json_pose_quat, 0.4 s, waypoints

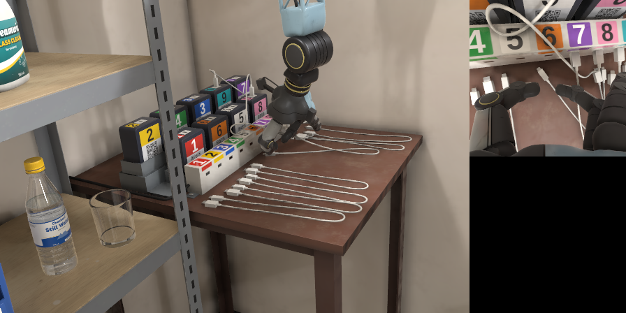R 632 -269 33, 38 -24 -89, -30 -95 12, 26, tips 0 -26 158, 30 123 158, 0 24 160, -30 125 157. Base. Camera 191 822 484, 43 -82 -37, -90 -43 -9
{"arm": {"position": [0.632, -0.269, 0.033], "rotation": [0.094, 0.963, -0.135, 0.212], "gripper": 0.026, "thumb": [0.000, -0.026, 0.158], "index": [0.030, 0.123, 0.158], "middle": [0.000, 0.024, 0.160], "ring": [-0.030, 0.125, 0.157]}, "base": [0.000, 0.000, 0.000]}

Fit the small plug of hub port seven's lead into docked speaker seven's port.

{"arm": {"position": [0.649, -0.272, 0.008], "rotation": [0.095, 0.963, -0.137, 0.213], "gripper": 0.027, "index": [0.030, 0.125, 0.156], "ring": [-0.030, 0.125, 0.156]}}
